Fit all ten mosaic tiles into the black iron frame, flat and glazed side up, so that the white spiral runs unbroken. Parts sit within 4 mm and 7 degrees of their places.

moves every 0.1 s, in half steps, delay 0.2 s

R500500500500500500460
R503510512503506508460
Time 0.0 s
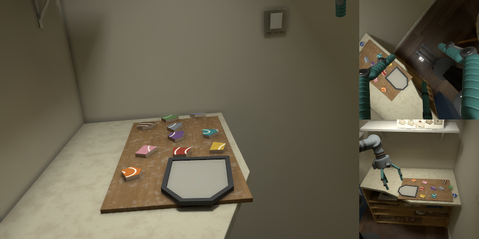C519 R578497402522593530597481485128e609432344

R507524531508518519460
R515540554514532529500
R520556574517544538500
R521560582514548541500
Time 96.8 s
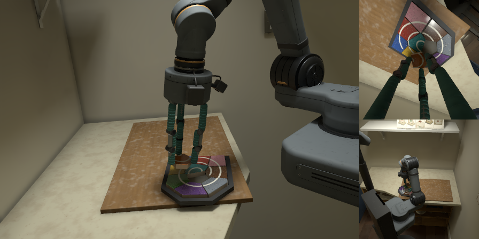C519 R498576408490599501590510458045e549472432

R512516495499522492500
R504508498
hold
hold
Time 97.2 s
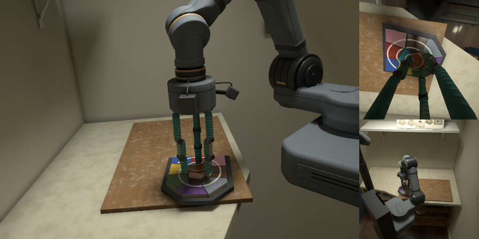C519 R503580406500600500576500435045e546473430

hold
R500502500
R500506498498498500500
R500510498
R500510500
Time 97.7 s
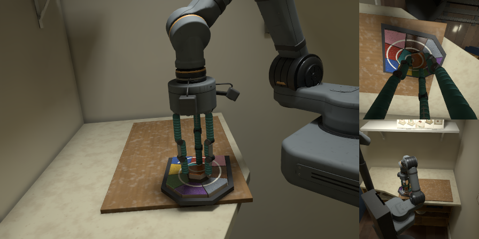C519 R503580406500600500577500436045e546474430

R500508500
R500508500
R500510500
R500510500
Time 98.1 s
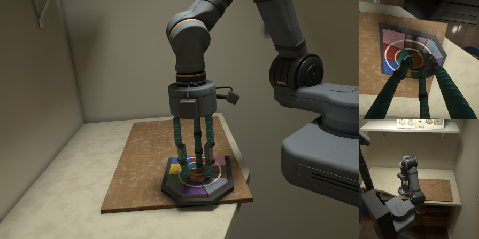C519 R503582406500600499577500436045e545474430

R500506500
hold
R500500500500500500510
R500500500500498500505
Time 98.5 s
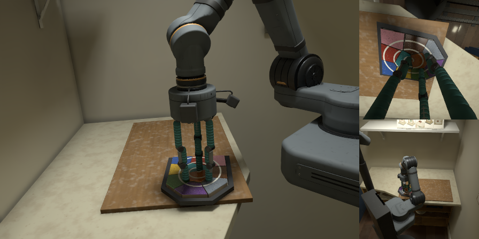C519 R503584406500600499577500436045e544475429

hold
R500500500500500500500
hold
hold
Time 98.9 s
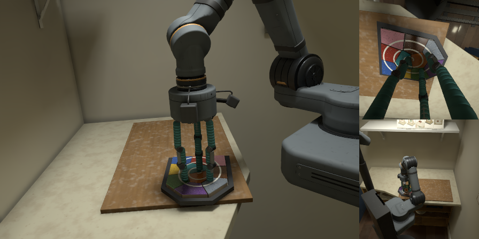C519 R503584406500600499577500437051e544475429

R500486500
R500468500500500502540
R496448502501500508540
R494430501503500516540
R488412499502500520540
